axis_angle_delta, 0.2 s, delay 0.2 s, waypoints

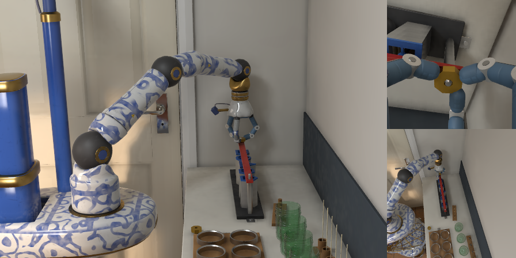R 505 407 122, 0 0 -100, 33 95 0, 25, tips 0 -22 132, 14 10 130, -15 16 132. Base. Camera 361 -1640 720, -1 97 -26, 100 0 -3

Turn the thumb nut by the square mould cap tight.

position: 0.5 -0.4 -0.1; rotation: -0.06 -0.02 -1.00 7.0; gripper: 1.0; thumb: 0.0 1.2 -0.7; index: -0.6 0.1 -0.2; middle: 0.6 -2.2 -1.1
base: 0.0 0.0 0.0
